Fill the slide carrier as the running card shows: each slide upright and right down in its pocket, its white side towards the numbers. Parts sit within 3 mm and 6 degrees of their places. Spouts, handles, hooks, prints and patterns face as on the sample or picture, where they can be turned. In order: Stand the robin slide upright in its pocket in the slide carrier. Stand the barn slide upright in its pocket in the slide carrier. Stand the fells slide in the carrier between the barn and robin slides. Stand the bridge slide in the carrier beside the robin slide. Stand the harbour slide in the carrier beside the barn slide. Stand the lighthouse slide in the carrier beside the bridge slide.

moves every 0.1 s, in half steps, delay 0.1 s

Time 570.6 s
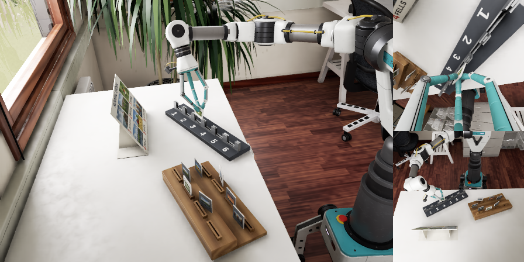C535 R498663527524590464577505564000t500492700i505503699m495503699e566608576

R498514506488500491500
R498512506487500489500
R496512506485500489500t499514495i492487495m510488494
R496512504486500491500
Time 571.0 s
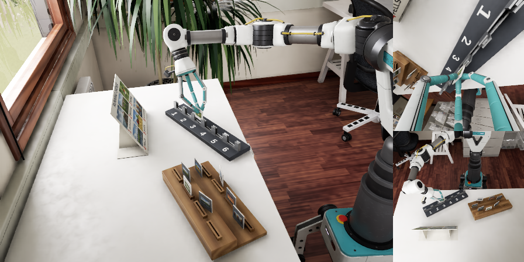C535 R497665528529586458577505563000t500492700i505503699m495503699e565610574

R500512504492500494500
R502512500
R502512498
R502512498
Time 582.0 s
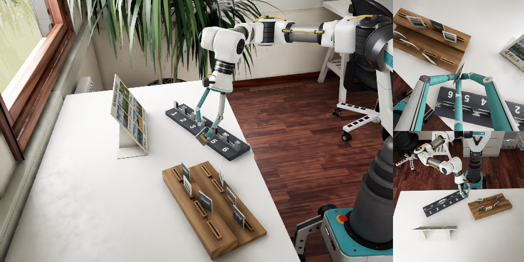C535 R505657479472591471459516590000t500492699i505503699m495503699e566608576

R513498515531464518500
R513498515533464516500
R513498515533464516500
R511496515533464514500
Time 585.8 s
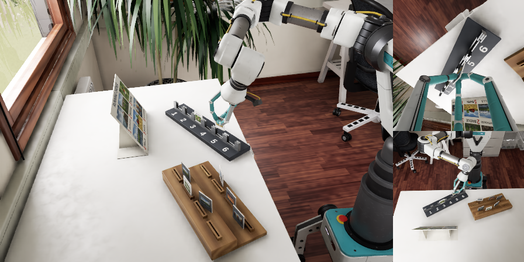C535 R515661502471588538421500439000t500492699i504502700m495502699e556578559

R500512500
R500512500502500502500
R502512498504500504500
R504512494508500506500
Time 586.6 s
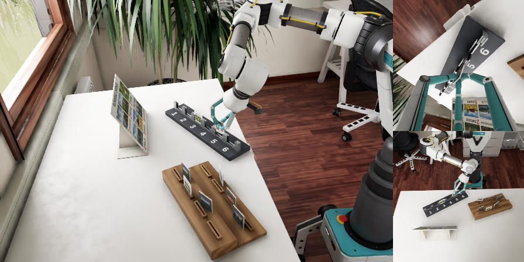C535 R515665502466584543421500439000t500492699i504502700m495502699e554580555

R506514492512500509500e488490465
R504512494e493490478
R504512496e497496490
R502512500e498500494
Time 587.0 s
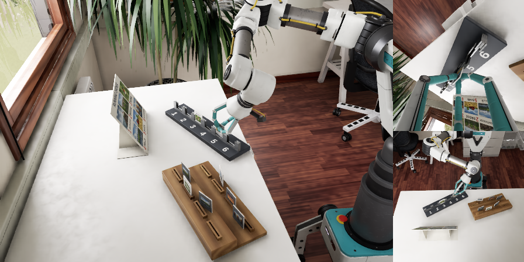C535 R516668501463579548421500439000t500492699i504502700m495502699e552579549

R502512498
R502512498
R502512498
R502510498
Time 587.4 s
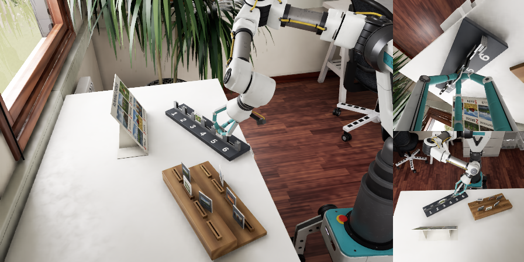C535 R516670501463579548421500439000t500492699i504502700m495502699e551579548

R502506498
Rm508489495
hold
hold
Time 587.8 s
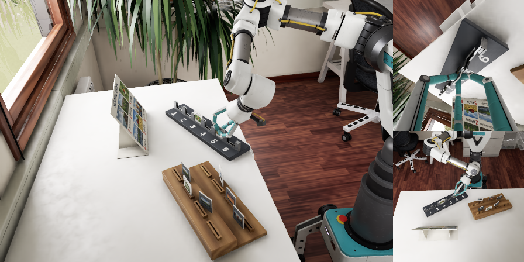C535 R516671501463579548421500439000t500491699i504502699m495502699e551579548

Rt500508498i495494497m504495498
Rt500501500i500501500m500501500
Rt500499500i501501500m499501500
Rt500499500i502501500m499501500
Rt500498500i502500500m498500500
Rt500497500i503500500m498501500
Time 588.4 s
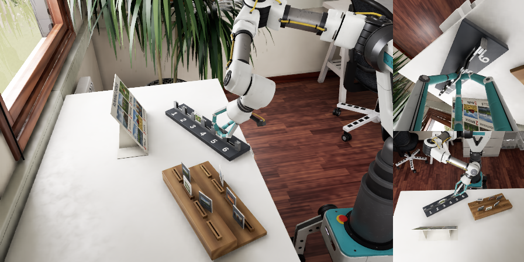C535 R516671501463579548421500439004t500490700i505504700m493504699e551580548

Rt500494499i508503500m494503500
Rt500496500i506503500m495503500
Rt500499500i504503500
Rm499501500
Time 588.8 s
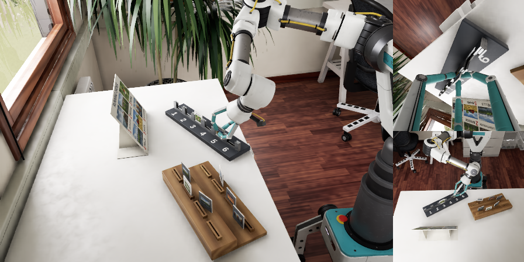C535 R516671501463579548421500439015t500484699i512506700m488506699e551580548

hold
hold
R502496498
R502490498t500495500i504503500m496503500
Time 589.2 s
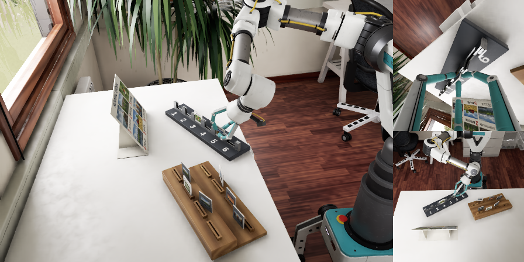C535 R516671501463579548421500439016t500485700i512507700m488507699e551580548

R500480494
R499460484i504502500
R498442468
R495430442500498500500e498450458
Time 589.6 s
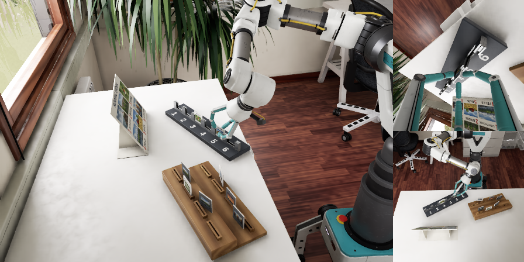C535 R516669501463579548421500439025t500480700i516510700m484510699e551578547

R491426417500496500500e496440434
R486436395498496498500e491450409
R485452377498496498500
R481474369498496498500
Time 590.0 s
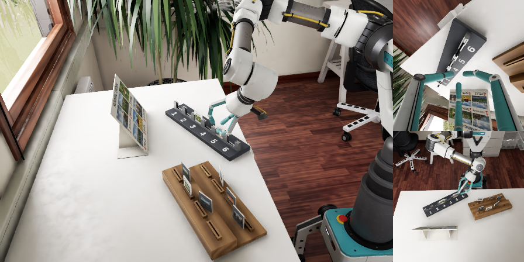C535 R514658489462580547422500438026t500480700i517509700m484510700e551570537

R482486365
R484494363498494500500
R482498363498494500500
R482498365498494500500
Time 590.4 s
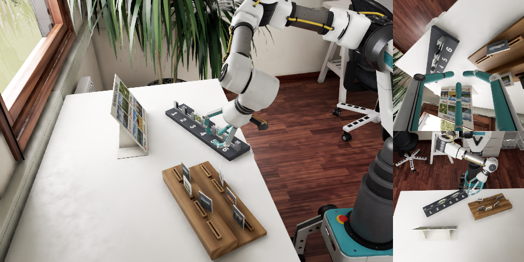C535 R510654467463580546423500436026t500480700i517509700m484510700e548570518

R482500365498496500500
R482498365498496500500
R484498363496494500500
R483500367
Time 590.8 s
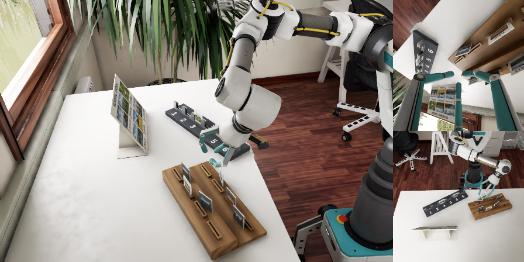C535 R507654445462581545424501435026t500480700i517509700m484510700e549573497

R483504371498494500500
R484508387498494500500
R489512403
R492510429498496500500e528548435
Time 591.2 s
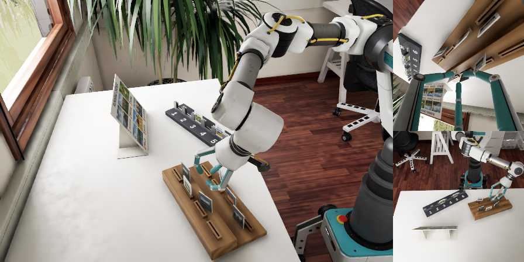C535 R503655423462582543426501433026t500480700i517509700m484510700e555578476

R495508454e514560461
R497504478498498500500e501552486
hold
R502498500
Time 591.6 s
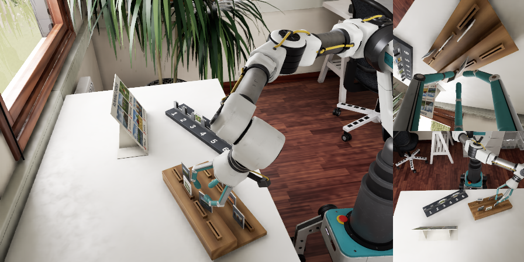C535 R502657413462583541427501431026t500480700i517509700m484510700e558587468

hold
hold
hold
hold
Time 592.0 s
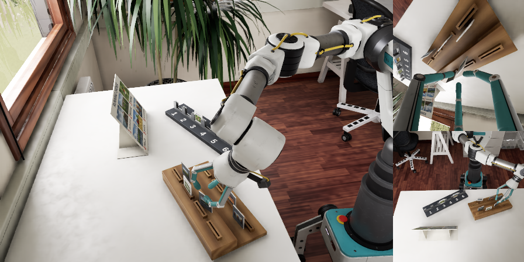C535 R502657413461582541428500431026t500480700i517509700m484510700e558588468

hold
R502498502
R502498504
hold
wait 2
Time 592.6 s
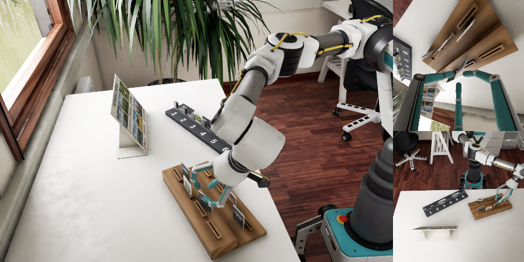C535 R502657414461582541428500431026t500480700i517509700m484510700e558588468

R502500500
R500506500
R500518500
R500528500
R502532500
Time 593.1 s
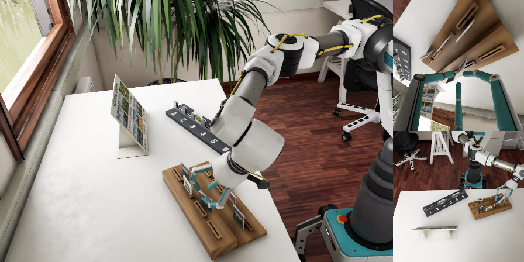C535 R501659414461582541427500431026t500480700i517509700m484510700e558588468

R502530500
R502524500
R502518500
R502510500
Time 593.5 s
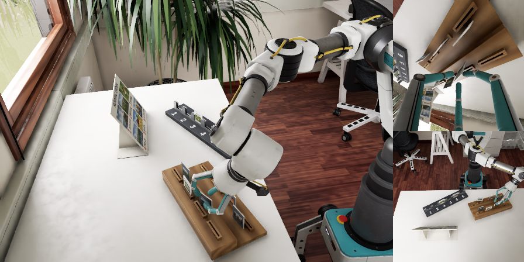C535 R501664413461582541428500431026t500480700i517509700m484510700e558591468

hold
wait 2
Rt500503500i497499500m502498500
Rt500505500i495497500m504497500
Rt500505500
